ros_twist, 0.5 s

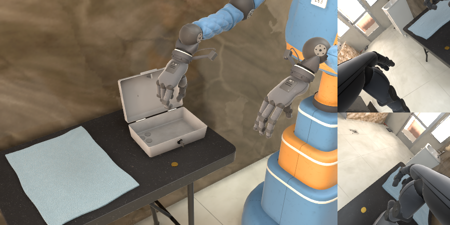R 696 -104 243, 0 0 -100, 97 26 0, 20, tips 17 21 108, 26 71 109, 6 44 75, -13 40 67. L 541 171 268, 0 0 -100, -100 0 0, 96, tips 17 13 122, 29 -106 123, 6 -107 125, -18 -107 121. Camera 1315 779 895, -48 -70 -54, -82 57 -1

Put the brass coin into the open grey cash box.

right_twist: {linear: {x: 0.000, y: -0.001, z: -0.091}, angular: {x: 0.00, y: 0.00, z: 0.00}}
right_gripper: {position: 0.020}
right_thumb: {thumb_x: 0.000, thumb_y: 0.000, thumb_z: 0.000}
right_index: {index_x: 0.000, index_y: 0.000, index_z: 0.000}
right_middle: {middle_x: 0.000, middle_y: 0.000, middle_z: 0.000}
right_ring: {ring_x: 0.000, ring_y: 0.000, ring_z: 0.000}
left_twist: {linear: {x: 0.001, y: 0.002, z: -0.088}, angular: {x: 0.00, y: 0.00, z: 0.00}}
left_gripper: {position: 0.096}
left_thumb: {thumb_x: 0.000, thumb_y: 0.000, thumb_z: 0.000}
left_index: {index_x: 0.000, index_y: 0.000, index_z: 0.000}
left_middle: {middle_x: 0.000, middle_y: 0.000, middle_z: 0.000}
left_ring: {ring_x: 0.000, ring_y: 0.000, ring_z: 0.000}
